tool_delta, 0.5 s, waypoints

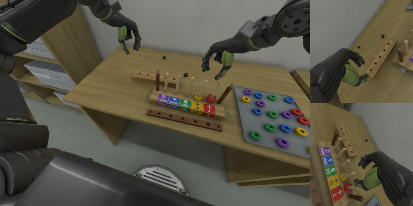R 208 243 338, 1 100 1, -40 -1 91, 42, tips 15 18 124, 24 75 125, 6 75 126, -10 40 66, -21 39 59. L -99 223 470, 2 100 2, -66 3 -75, 32, tips 15 -23 124, 24 -70 125, 6 -71 126, -10 -40 66, -21 -40 59. Base. Camera 1224, 0 78 62, 100 0 0

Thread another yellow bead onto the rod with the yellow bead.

R402462510499501504501t500500500i500500500m500501500r500500500l501500500 L501500500t500500500i500499500m500500500l500500500
